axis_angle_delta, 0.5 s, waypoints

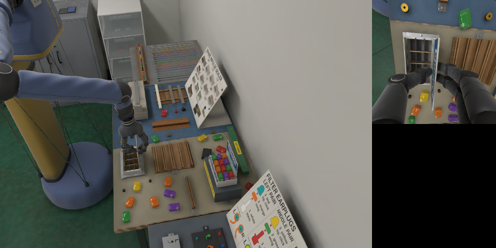R 619 -522 95, 8 1 -100, 98 19 8, 6, tips 0 -15 176, 15 13 177, -15 13 178. Base. Camera 889 -1562 1188, -2 74 -67, 100 0 -3

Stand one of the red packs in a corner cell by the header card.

position: 0.0 0.0 0.0; gripper: 3.5; thumb: 0.0 -1.4 0.1; index: 0.0 1.5 0.1; middle: 0.0 1.6 0.0
base: 0.0 0.0 0.0
